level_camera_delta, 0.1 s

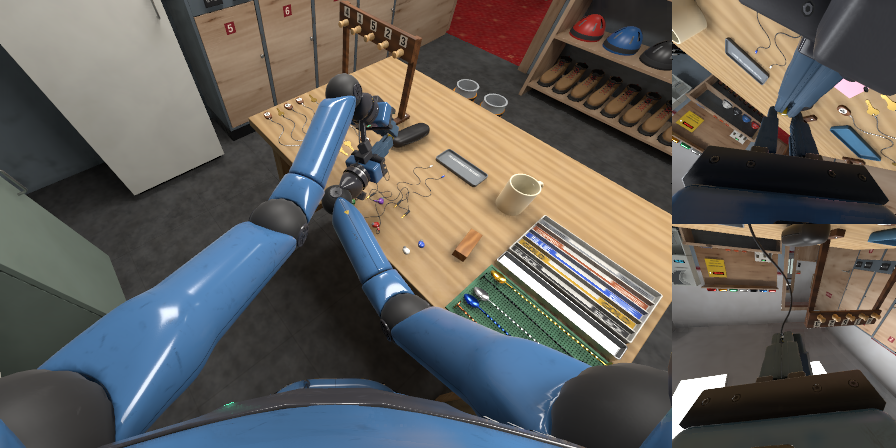R 137 531 626, 60 -13 79, -74 26 62, 4. L 145 514 653, 58 72 38, -80 40 45, 20. Camera 686, 0 83 56, 100 0 0

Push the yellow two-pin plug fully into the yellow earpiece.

R502495503502500499497 L498511494497501502480
